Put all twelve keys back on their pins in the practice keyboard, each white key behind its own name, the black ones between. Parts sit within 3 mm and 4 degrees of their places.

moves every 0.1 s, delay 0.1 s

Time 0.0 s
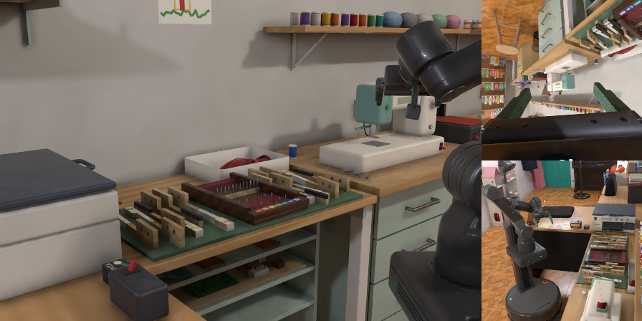C514 R590535527520550585402502522110e660467470

hold
B504503500
B513511500
B526521500
R497501503 B536530500
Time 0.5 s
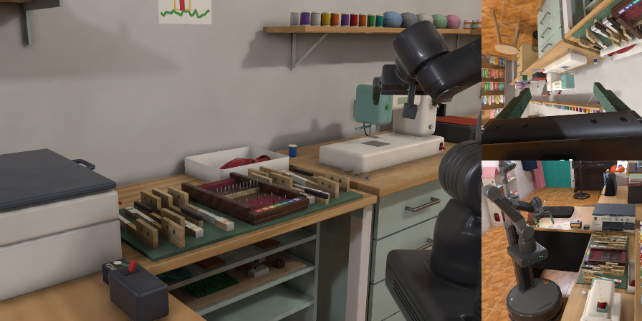C514 R588535530520549585402501522110e658467473

B541534500
B541534501
B537530501
B528523500
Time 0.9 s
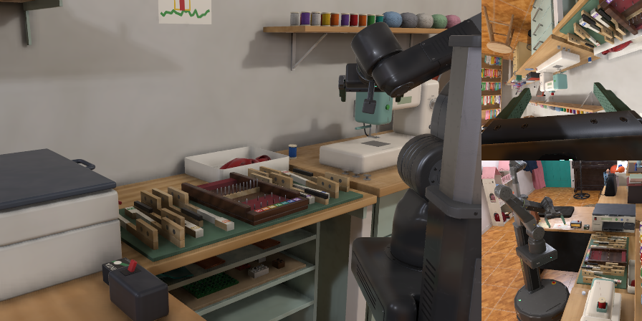C514 R573535548520550585402502522110e644467489

B516513500
hold
hold
hold
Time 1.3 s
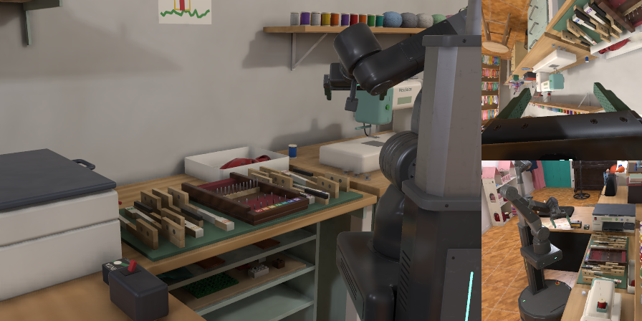C514 R568535554520550585402502522110e638467497

hold
hold
hold
hold
R498503499497506507460
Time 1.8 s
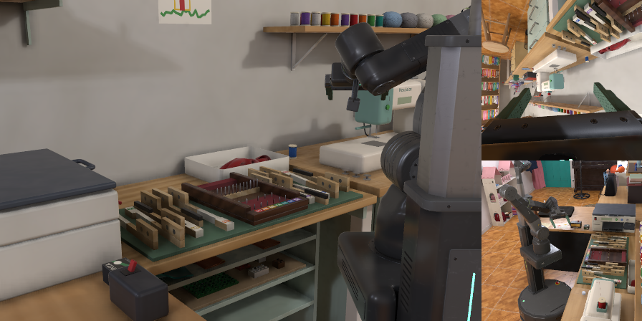C514 R568535553520550585402502522110e638467497

R495507498493514515460
R491510497490521521460
R488511496489525525500
R486510496490527526460
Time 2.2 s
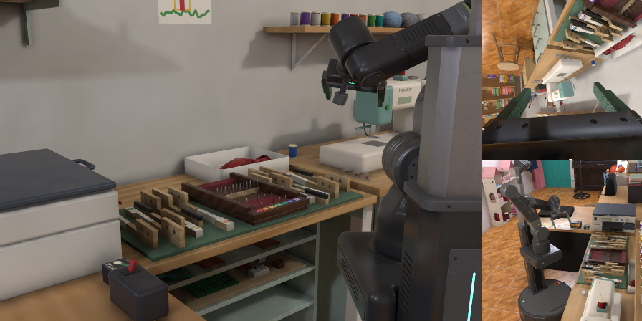C514 R567538553524561576409486540102e634465493

R484509497490528526460
R481507499491529526460
R478505500491530526463
R476504502492530525500
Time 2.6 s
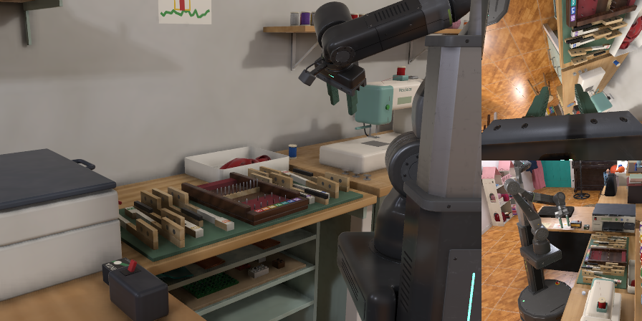C514 R560542551524580555444465575034e624461487

R475503504492531525500
R474500506492531524500
R473498509493531524500
R472496512493531523500
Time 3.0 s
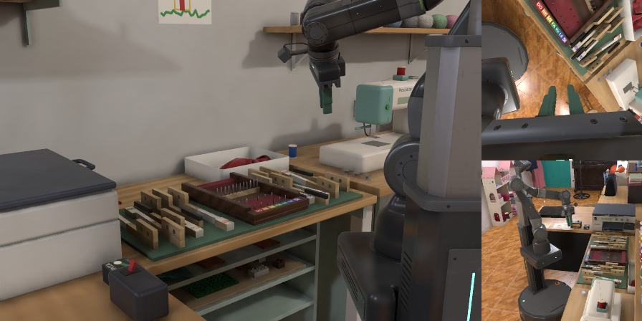C514 R549543553512593536498464593019e614458484

R472494514492531523500
R473493517493530522500
R475492519493528520500
R480492516494523516500
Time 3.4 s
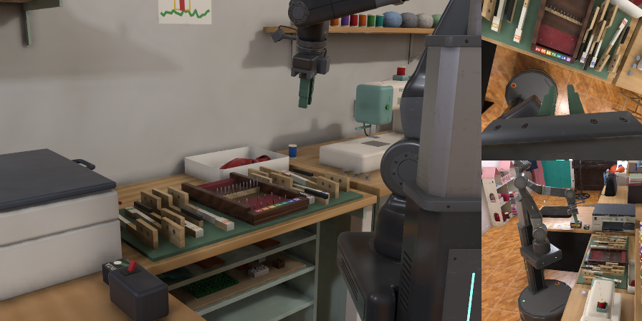C514 R537541559494597524550482585019e605456484

R486493513496516511500
R494497507498508506500
hold
hold
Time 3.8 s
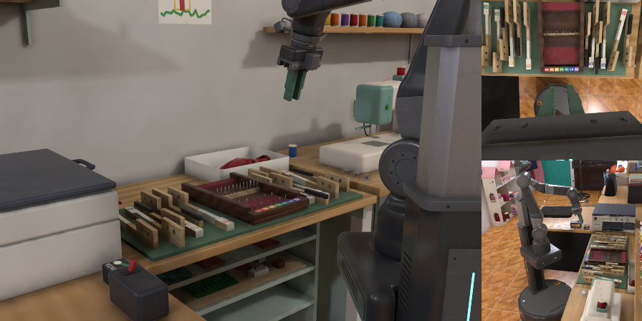C514 R531538564483596520571498570019e600455486

R500499499501500500500
hold
hold
hold
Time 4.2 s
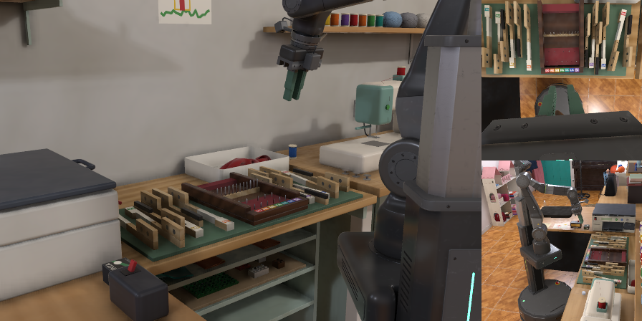C514 R531538564482596521572498570019e600455486

R501503501e499503500
R501509500e499508500
R500515500e500515500
R500519500e500520500
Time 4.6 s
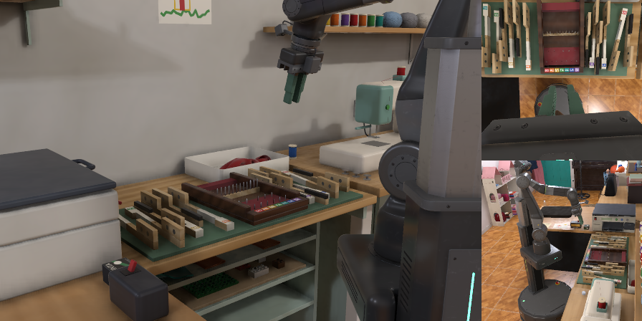C514 R531541564482596521572498570019e600457486

R500523500e499522501
R501526500e498521501
R501524500e499520501
R500520500e500520500
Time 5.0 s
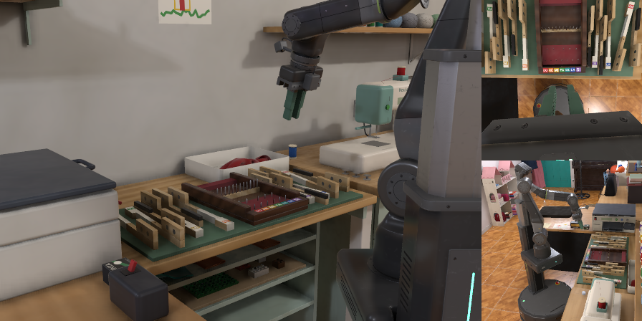C514 R531551564482596521572498570019e600465486

R500519500e500521500
R500520501e500521500
R501521501e499521500
R501522500e500521500
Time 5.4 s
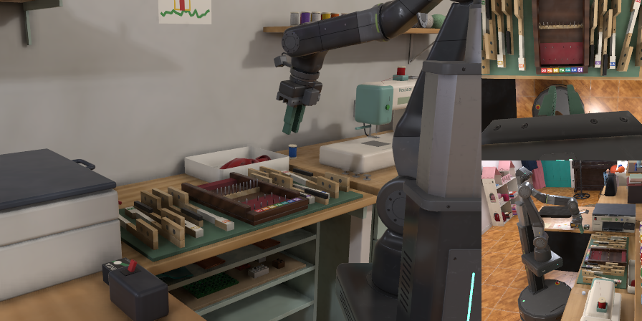C514 R531560564482596521572498570019e600474486

R500522500e500521500
R500521500e500521500
R500520500e500521500
R501519500e500521500
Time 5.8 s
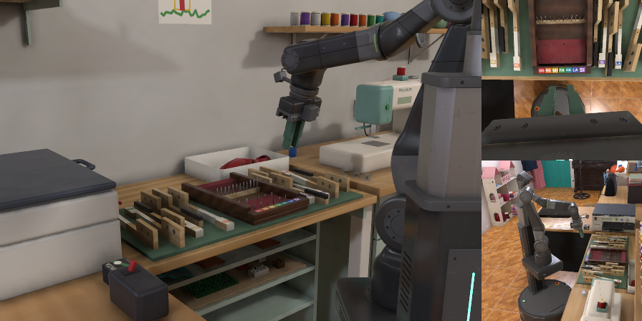C514 R531569564482596521572498570019e599483486

R500519500e500521500
R500520500e500521500
R500521500e500521500
R501519500e500521500
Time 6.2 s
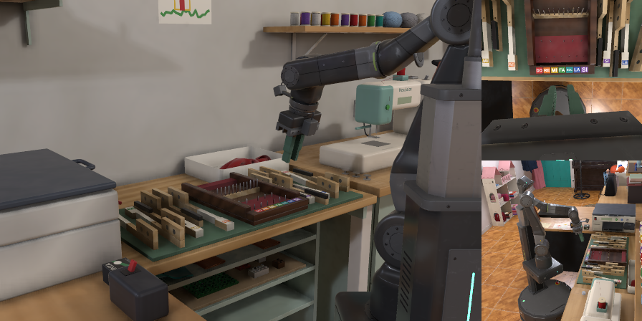C514 R531578564482596521572498570019e600492486

R501514500e501521499
R500508500e501515499
R500503500
hold
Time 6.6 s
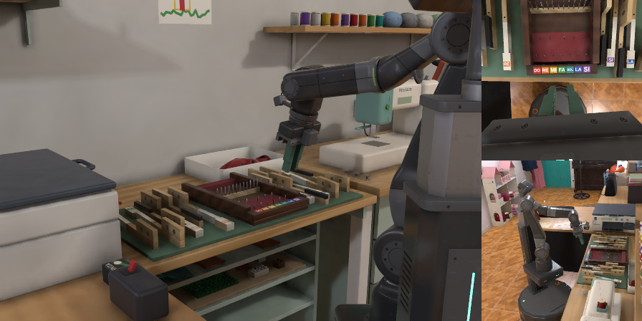C514 R531583564482596521572498570019e600500486

hold
hold
hold
R487500504500500501500
R473500507501501502500
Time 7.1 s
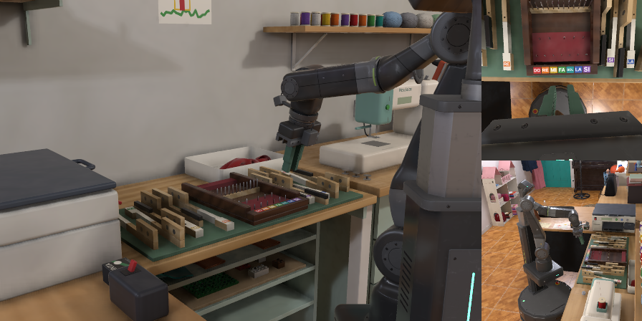C514 R530583564482596521572498570019e600500486

R459501511503501503500
R451500513505501505500
R447499514505502506500
R447499514506502507500
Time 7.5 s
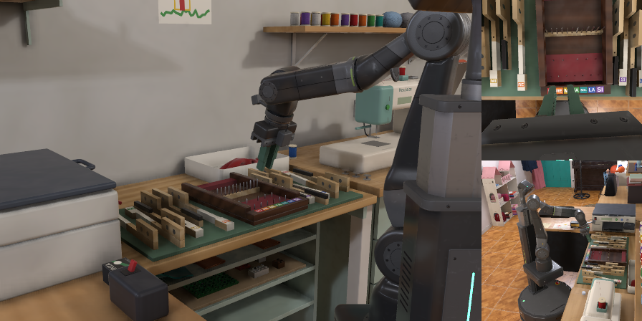C514 R512583569478594526573498568019e591499493

R447499515507502507500
R447498515507502507500
R447498515507502508500
R448500514508502508500
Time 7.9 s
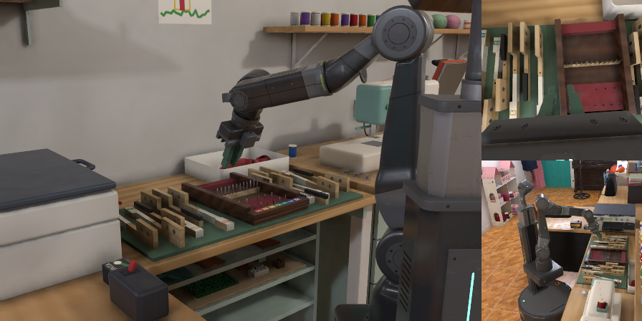C514 R489583575470589535575499566019e577500501

R450507513507502507500
R454516513507502507500
R465528511506501506500
R477536506505501505500
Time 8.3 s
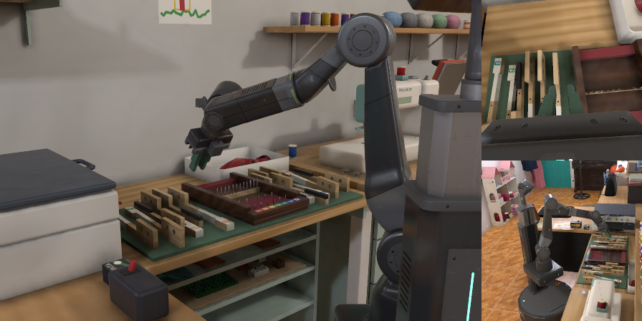C514 R468588581464581545577500563019e562503507

R489533503503501504500
R496526501502500503500
R500514501
hold
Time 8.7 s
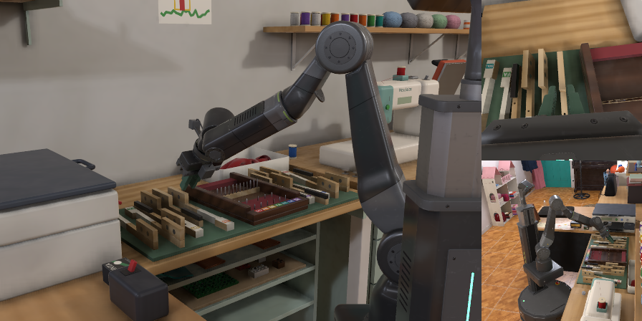C514 R463601582461578549578500563019e552506511

hold
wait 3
R502499500
hold
hold
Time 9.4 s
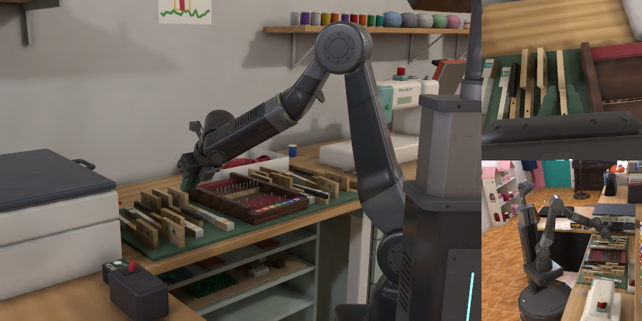C514 R464601582460578549578501563019e552506511

hold
R498504502
R496508505501500500500
R494513508
R494515510
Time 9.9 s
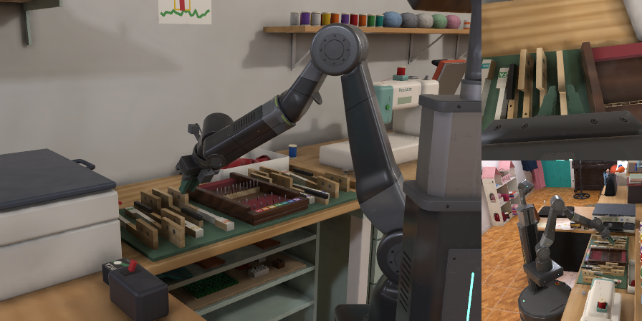C514 R462603584460577549578500563019e550507512

R494514509
R496509506
R499504503
R500501501
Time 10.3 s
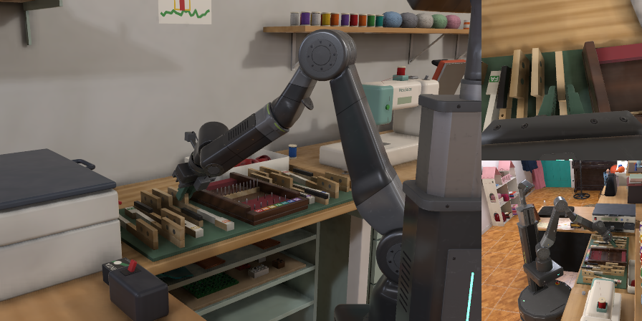C514 R460609587460578549578500563019e544510516

hold
R500499499500500500481
hold
R501499500
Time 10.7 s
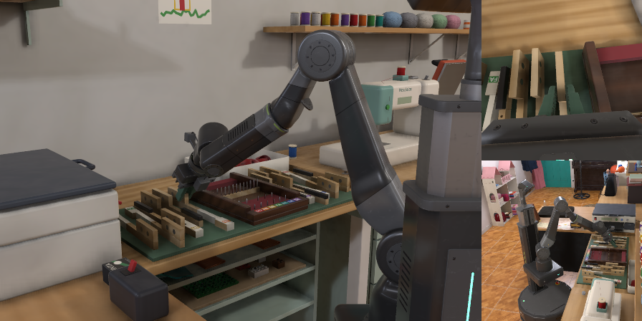C514 R460609587460578549578500563019e544510516

hold
hold
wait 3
R501486500
R501472500
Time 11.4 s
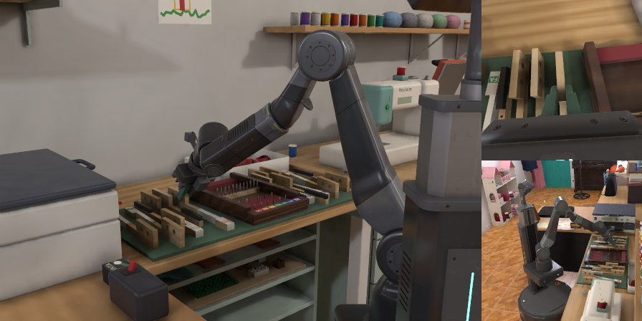C514 R460609587461578549578500563013e544510516

R505461504
R511459510
R521468522500499500500
R529483532500498500500
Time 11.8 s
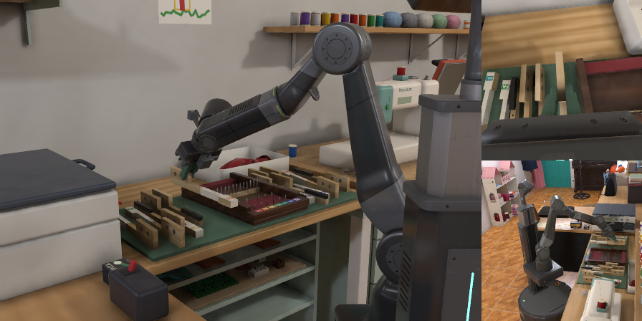C514 R463593590460577549578500563013e551507513

R533497537
R531503534500499500500
R523508525
R515511516
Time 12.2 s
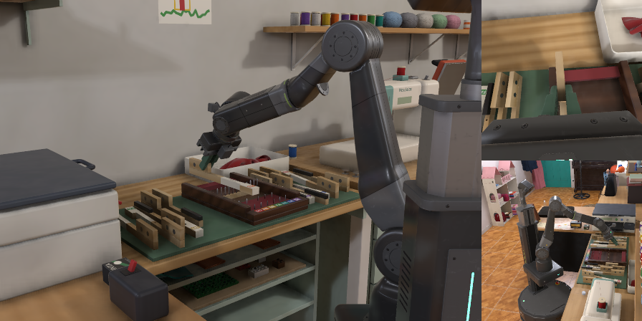C514 R476592605459578548576500565013e557505517

R507508507500500500500
R503502501
hold
hold
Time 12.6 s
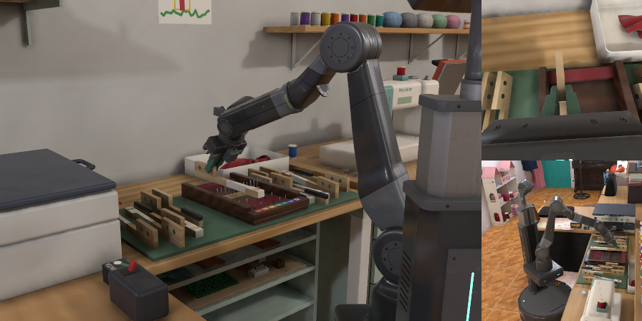C514 R478595607459578548576500565013e557506519

hold
R501500500
R501501500
R501503499
R501504499
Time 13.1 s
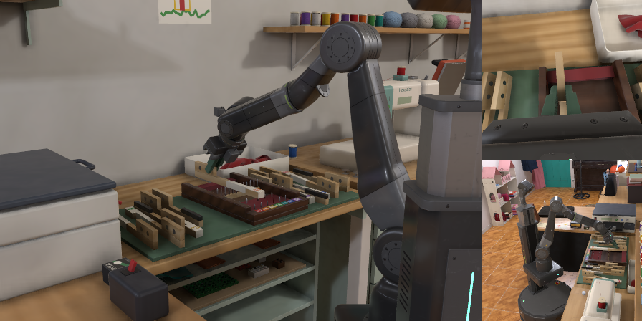C514 R478595608459578548576500565013e556506519

R501505499
R501505500
R501505500
R501505499
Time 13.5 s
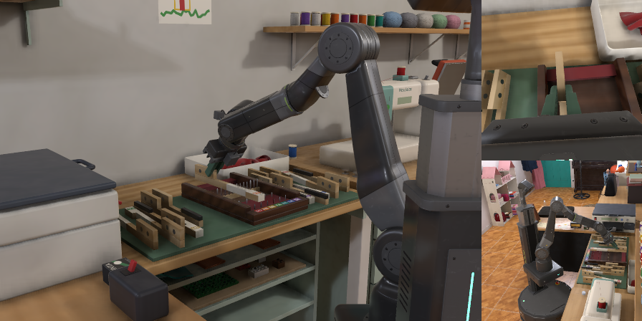C514 R478598608459578548576500565013e556506520

R501505499
R501504499
R501504500
R501505500
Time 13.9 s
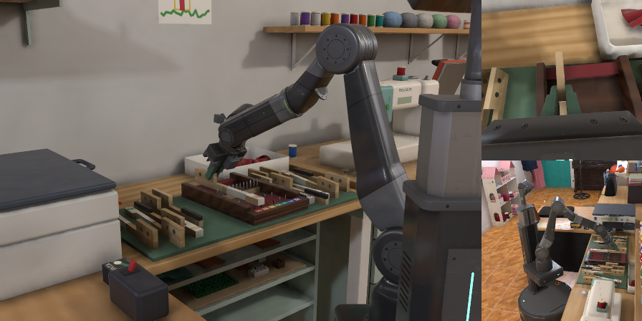C514 R478600607459577548576500565013e555507520

R501505499
R501504499
hold
hold
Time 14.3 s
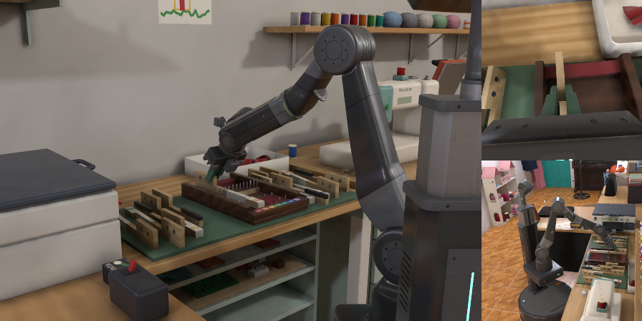C514 R478602607459578548576500565013e554507521

R501500500
hold
R501500499500500500510
R500500499500500500506
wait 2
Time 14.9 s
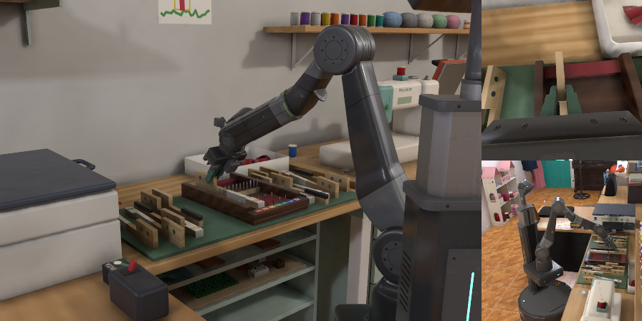C514 R478602607459578548576500565022e554507521

hold
hold
R501499500
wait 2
R501486500
R503475501500499500500
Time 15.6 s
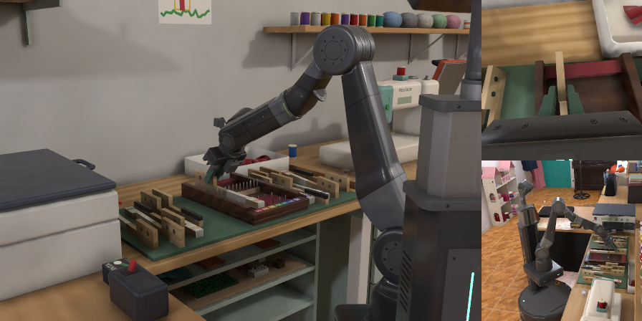C514 R478603607459578548576500565019e554507521

R512476505498492497500
R520485511495485494500
R523490513494479493540
R525495513493472490540
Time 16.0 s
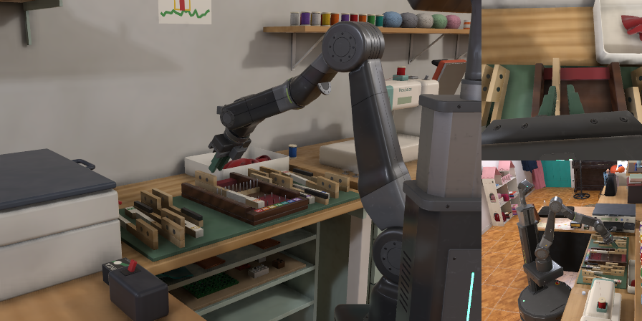C514 R482594610457581540568500573019e558506521

R527499513493467488540
R528502513494466486540
R528502513496466485540
R528501513498465484540
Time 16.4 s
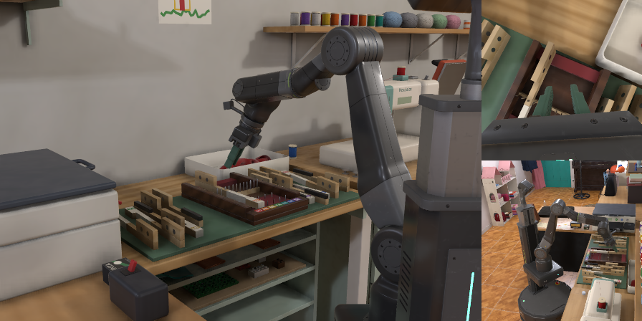C514 R493593616459590513530500595041e559509531

R529501514499465484540
R530502515501466484523
R530504517504467485500
R530509518506468487500
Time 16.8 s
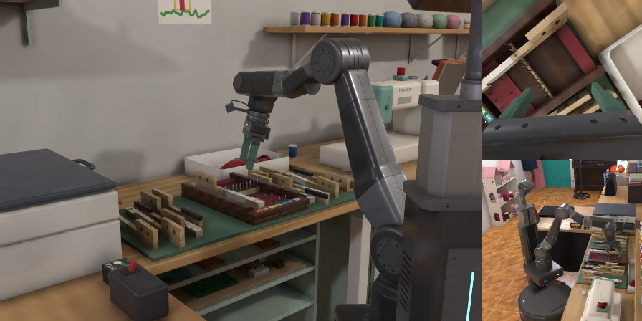C514 R505594622479598495479500598103e555515542

R527514516506472488500
R519517511505479491500
R511516506504487495500
R505509502502494498500
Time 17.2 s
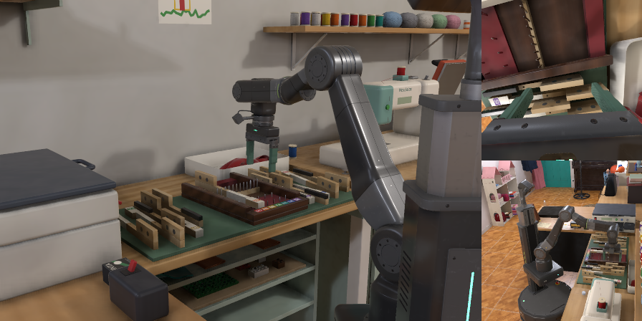C514 R516600629498600498442500581103e553518547

R502501500501498499500
hold
hold
hold
